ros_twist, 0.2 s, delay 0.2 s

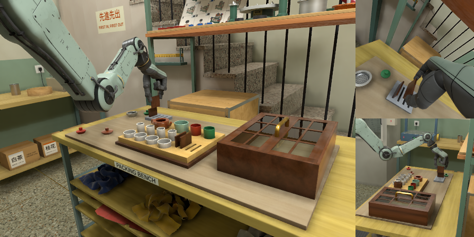R 767 163 122, 0 0 -100, 99 -16 0, 32, tips 20 21 148, 20 90 150, 8 53 80, -13 51 71. Base. Camera -151 -499 351, 82 49 -29, 50 -87 -5

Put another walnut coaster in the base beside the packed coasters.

twist: {linear: {x: -0.017, y: -0.018, z: 0.085}, angular: {x: 0.00, y: 0.00, z: 0.00}}
gripper: {position: 0.017}
thumb: {thumb_x: 0.000, thumb_y: 0.013, thumb_z: -0.001}
index: {index_x: 0.002, index_y: -0.016, index_z: -0.001}
middle: {middle_x: 0.000, middle_y: 0.005, middle_z: -0.009}
ring: {ring_x: 0.000, ring_y: 0.007, ring_z: -0.013}
cmd_vel: {linear: {x: 0.000, y: 0.000}, angular: {z: 0.00}}
